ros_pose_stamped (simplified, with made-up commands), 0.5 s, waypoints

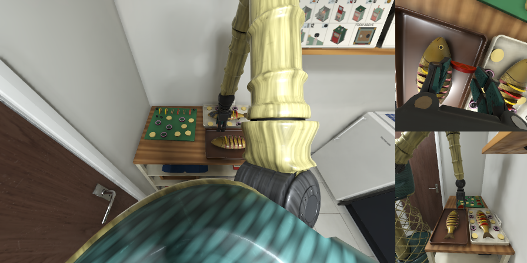R 474 -558 110, 2 -1 -100, 75 -66 2, 56. Base. Head -40 51. Camera 109 -50 790, 49 -41 -77, -65 -76 0
pose: {position: {x: 0.4743, y: -0.5584, z: 0.1098}, orientation: {x: 0.912, y: 0.411, z: 0.006, w: 0.006}}
gripper: {position: 0.0560}
base: {forward: 0.0000, left: 0.0000, turn_left: 0.000}
head: {pan: -0.702, tilt: 0.881}

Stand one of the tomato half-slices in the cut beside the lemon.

pose: {position: {x: 0.3762, y: -0.5693, z: 0.0916}, orientation: {x: 0.910, y: 0.416, z: 0.004, w: 0.003}}
gripper: {position: 0.0553}
base: {forward: 0.0001, left: 0.0000, turn_left: 0.000}
